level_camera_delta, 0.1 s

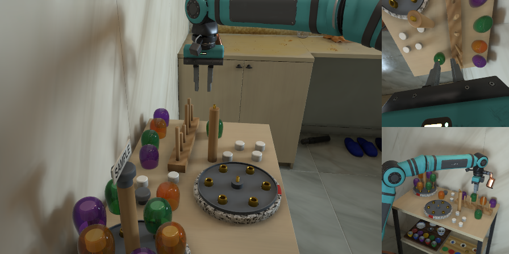R 37 342 889, 0 100 0, -100 0 8, 26. Camera 1316, 0 47 88, 100 0 0

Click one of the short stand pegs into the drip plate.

R481523560500508500500
